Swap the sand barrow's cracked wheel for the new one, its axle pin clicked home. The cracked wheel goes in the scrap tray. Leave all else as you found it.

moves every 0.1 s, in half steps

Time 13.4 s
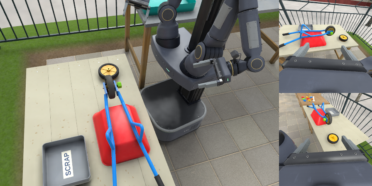C551 R502667511481546414403480511110e579600572 L571668409406534497496499600110e608592463

hold
B501503501
B503511503
B506521505
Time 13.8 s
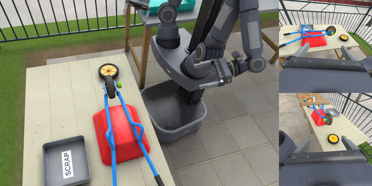C551 R502667508482546413402480510110e579600570 L573667407406534496496499600110e608592462

B509532508
B511542510
B513549512
B515556514
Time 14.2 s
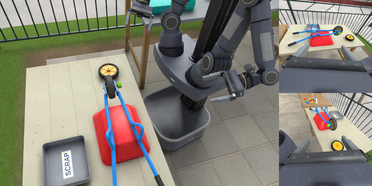C551 R507667486484546413402480507110e582600553 L581667387406534493492499600110e614592445

B517560515
B517562515
B517564516
B516563516
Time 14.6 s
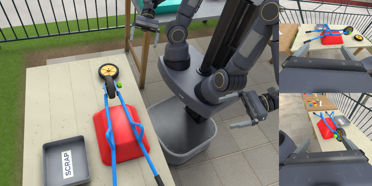C551 R514667458488547412402480503110e586600525 L591668362407534489488499599110e624592419

B516560515
B515554513
B513547512
B511540510
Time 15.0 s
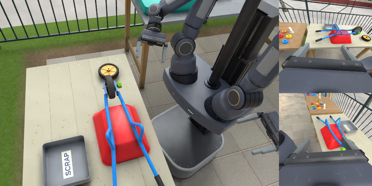C551 R523667428492547412402480498110e592600501 L605668335407534485484499599110e633592396

B509532508
B506521505
B503510503
hold
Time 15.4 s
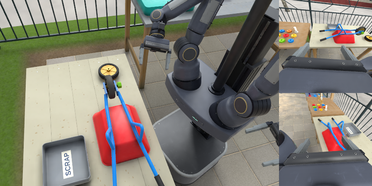C551 R526667419493547412402480497110e594600491 L609668328407534484482499598110e637592387

hold
hold
L501500498
hold
